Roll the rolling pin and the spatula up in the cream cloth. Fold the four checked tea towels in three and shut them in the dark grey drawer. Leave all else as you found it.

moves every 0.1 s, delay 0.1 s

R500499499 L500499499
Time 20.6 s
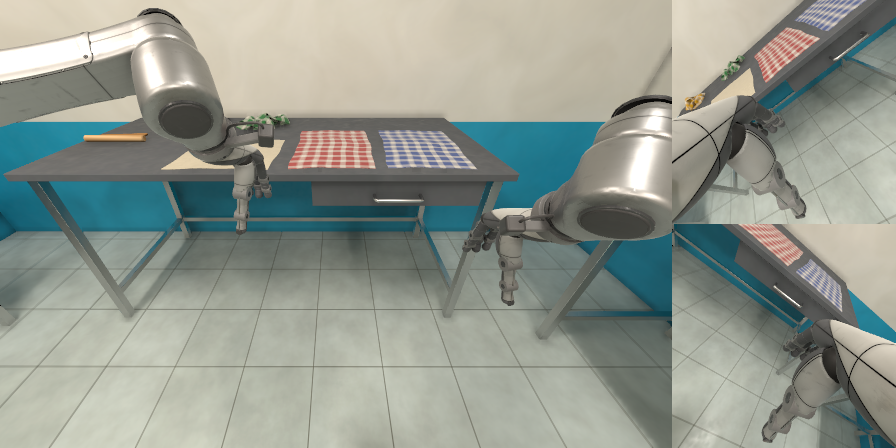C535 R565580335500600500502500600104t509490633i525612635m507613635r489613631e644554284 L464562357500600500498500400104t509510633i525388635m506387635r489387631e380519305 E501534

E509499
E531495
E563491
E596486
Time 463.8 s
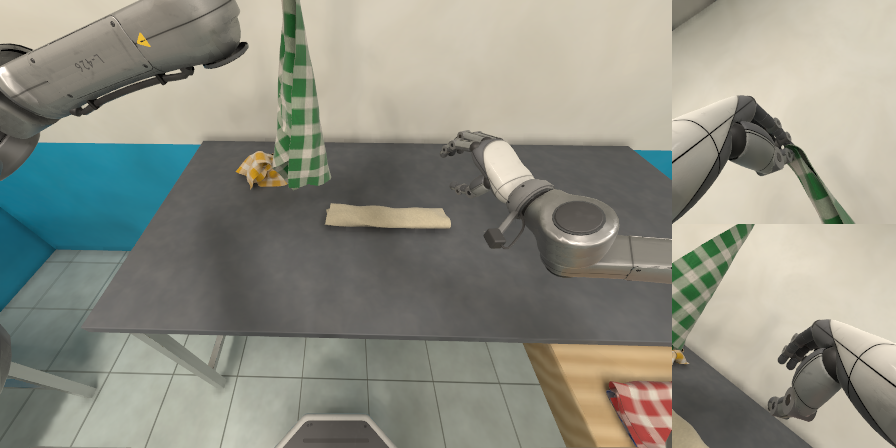C549 R558581362476565572479424561050t513518634i525584635m507584635r489584632e651547271 L479500382516553583491585448000t519450632i525440636m506443634r488446631e391538322 E500548

L498500493t502479490
Lt501482492i497514494m500505498
L499499499t500490496i498510496m500502499
Lt500494498i498508497m500501500
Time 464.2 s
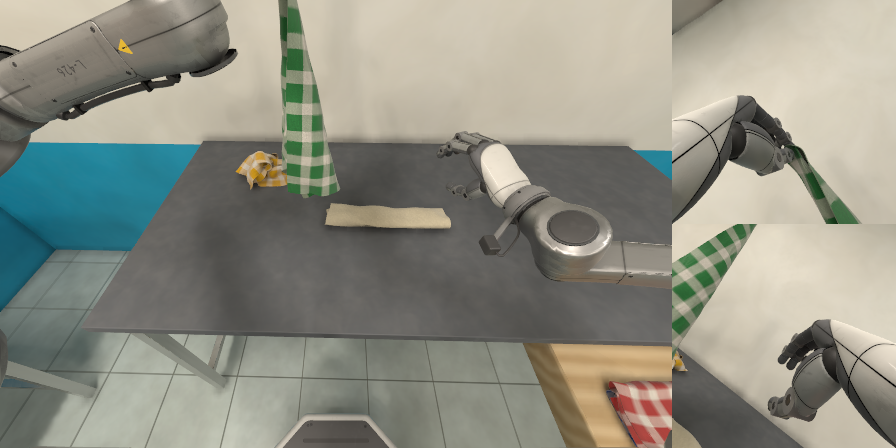C549 R556580361474562574479422559050t513518634i525584635m507584635r489584632e651549271 L478500378516553583490585448000t519449632i525440636m506444634r488446631e390537321 E500548

Lt500494498
L499499498t500494498
Lt500493498
Lt500493497m500502499
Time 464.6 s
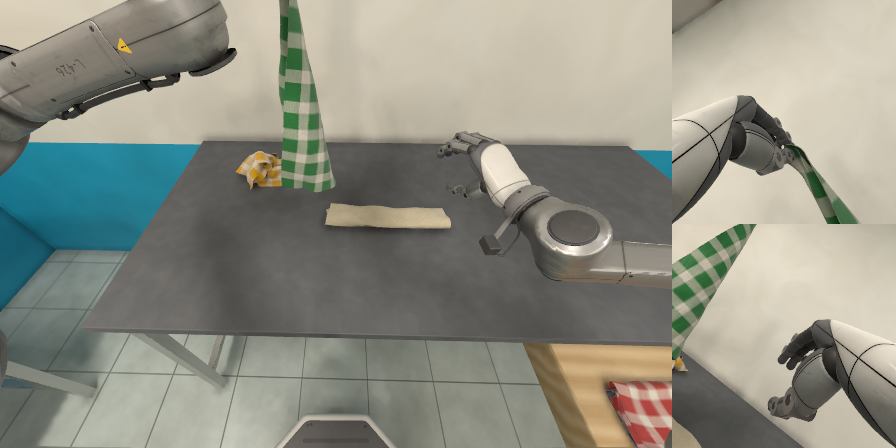C549 R556580361474562574479422559050t513518634i525584635m507584635r489584632e651549271 L478500378516553583490585448000t519450632i525439636m506444634r488446631e389537321 E500548

Lt500493497i498509497
Lt500493497 B497503500
Lt500493497 B492509500
R498498497501500500500 Lt500493497 B485518499
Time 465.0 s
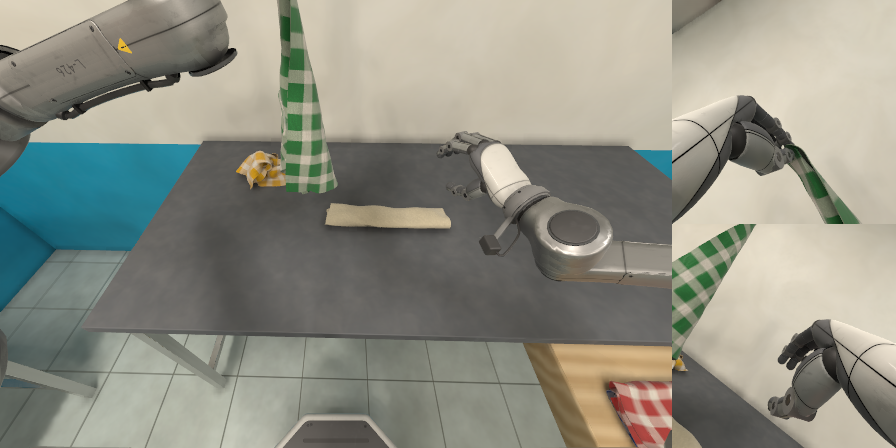C549 R556581361474562574480422559050t513518634i525584635m507584635r489584632e650549271 L478501378516553583490585448000t519450632i525439636m506444634r488446631e389537320 E500548

Lt500493497 B477526499
Lt500493497 B470533499
Lt500493497 B465539499
Lt500493497 B462544499
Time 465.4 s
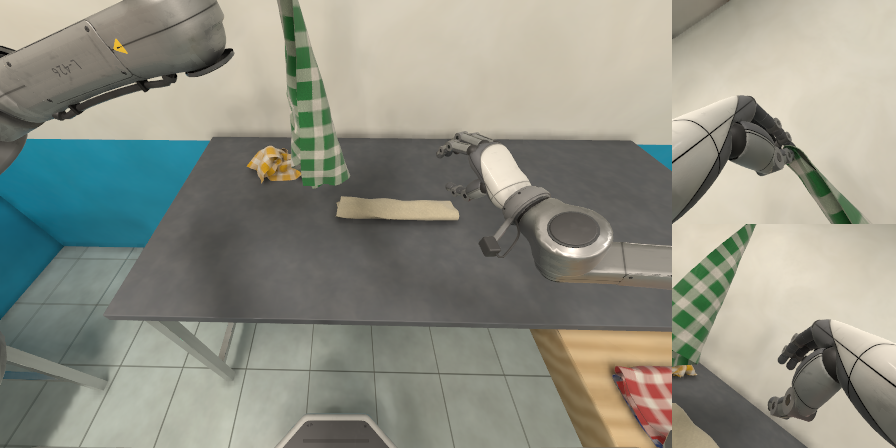C549 R556580360474562574480421558050t513518634i525584635m507584635r489584632e650549271 L478500378516553583490585448000t519450632i525440636m506444634r488446631e388537320 E500548

Lt500493498 B459547499
Lt500493498 B456550498
Lt500493498 B456550498
Lt500493497 B457549498
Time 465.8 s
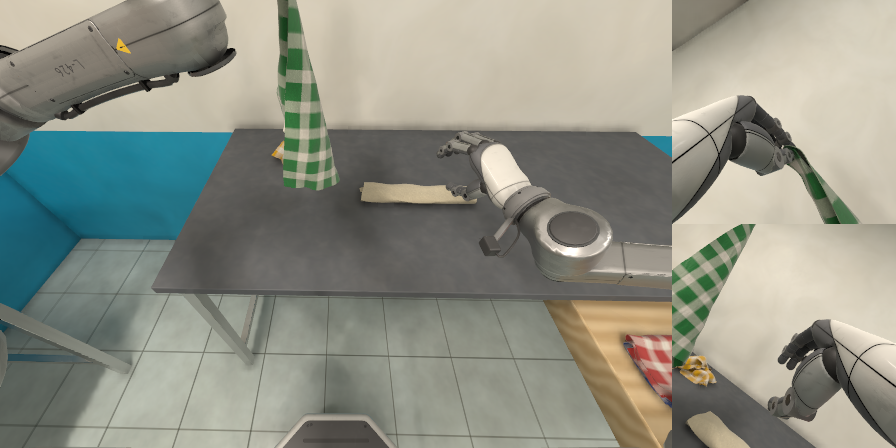C549 R556580361474562574480421558050t513518634i525584635m507584635r489584632e650549271 L478501378516553583490585448000t519450633i525439636m506444634r488446631e389537320 E500548

Lt500493497r500501500 B459546499
Lt500493497i498510496 B463543499
Lt500493497 B468537499
Lt500493497 B473530499
